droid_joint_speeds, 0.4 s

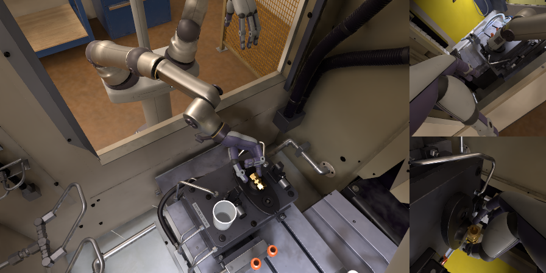R joints -27 66 38 -4 23 -101, 810 68 59, 91 -8 -40, 0 98 -21, 19, tips 17 22 137, 25 80 138, 6 36 98, -11 31 88. L joints -36 -3 97 -38 68 38, 413 212 258, 0 0 -100, -100 0 0, 106, tips 17 12 136, 28 -115 137, 6 -116 138, -18 -116 134. Camera 1066 -246 811, -49 27 -83, 44 90 3

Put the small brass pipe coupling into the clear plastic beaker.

[0.00, 0.02, -0.04, 0.01, 0.02, -0.01, 0.83, 0.000, 0.009, -0.001, 0.001, 0.003, 0.000, 0.000, 0.000, 0.000, 0.000, 0.000, 0.000, 0.00, 0.00, 0.00, 0.00, 0.00, 0.00, 0.00, 0.000, 0.000, 0.000, 0.000, 0.000, 0.000, 0.000, 0.000, 0.000, 0.000, 0.000, 0.000]
